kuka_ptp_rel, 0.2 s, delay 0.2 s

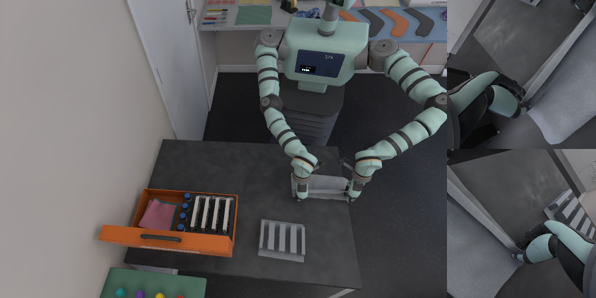R joints 78 1 -42 36 70 -93 53, 589 36 24, -39 -11 -91, 88 25 -40, 1, tips 12 33 105, 18 48 106, 3 47 106. L joints 85 57 -95 90 97 -68 84, 532 219 24, -39 -6 -92, -91 -13 40, 5, tips 13 -33 103, 18 -50 105, 3 -51 105. Torso joints 243. Base. Camera 1122 -37 1010, -54 -25 -80, -31 95 -8

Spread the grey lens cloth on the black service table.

R: PTP_REL {A1 0.36, A2 -0.26, A3 0.06, A4 -0.61, A5 0.01, A6 0.15, A7 -0.19}
R: GRIP(45.2)
R: SET_thumb({thumb_x -0.5, thumb_y 1.8, thumb_z 0.8})
R: SET_index({index_x 0.5, index_y 1.6, index_z 0.3})
R: SET_middle({middle_x -1.0, middle_y 2.3, middle_z 0.5})
L: PTP_REL {A1 0.08, A2 0.08, A3 0.07, A4 -0.07, A5 0.21, A6 -0.09, A7 -0.18}
L: GRIP(44.4)
